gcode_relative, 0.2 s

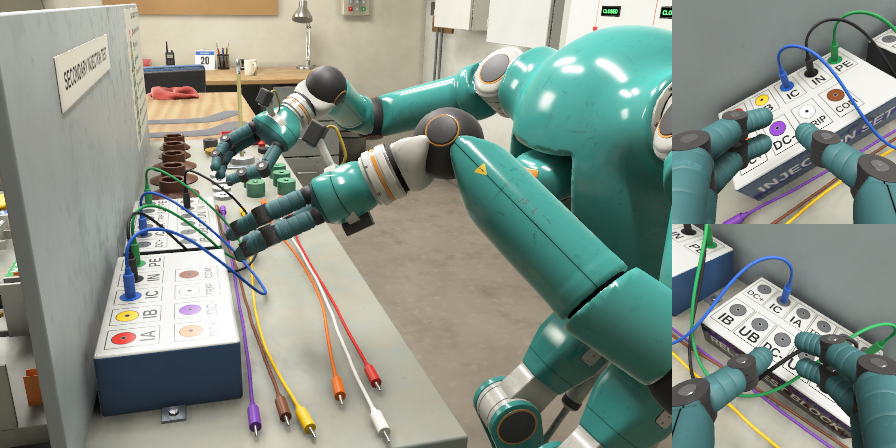R 615 -168 926, 78 33 -53, 53 -80 28, 17, tips 0 -18 146, 12 16 147, -12 17 147. L 615 190 946, 85 -25 -47, -43 -85 -32, 17, tips 0 18 146, 12 -17 147, -12 -17 146. Base. Camera 667 805 1189, -22 -91 -34, -97 23 1

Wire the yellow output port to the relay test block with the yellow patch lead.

T1 G91 G1 X-7.9 Y-31.4 Z-1.1 A-7.3 B7.8 C7.7 S17.0
T2 G91 G1 X-8.0 Y28.5 Z-2.1 A8.0 B7.9 C-5.4 S17.4
